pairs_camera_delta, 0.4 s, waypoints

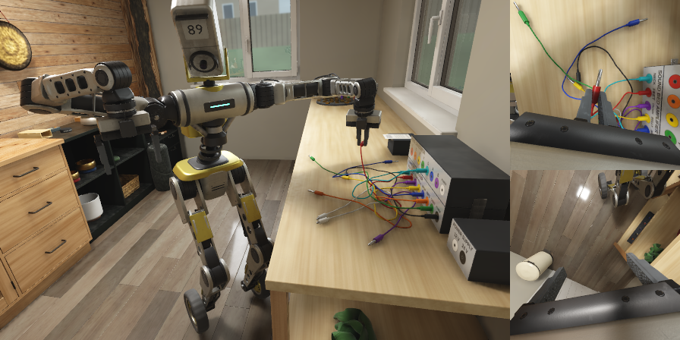R -303 -18 734, 6 92 38, 85 -25 47, 110. L 401 -105 1093, 17 80 57, 88 14 -46, 12. Base. Camera 507, -6 -92 -38

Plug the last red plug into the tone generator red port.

R: position x=+0 y=+0 z=+0 | L: position x=+49 y=-13 z=-9 rotation rx=+2.1 ry=+36.7 rz=+14.9 grip=-12 | base forward=+0 left=+0 turn_left=+0.0
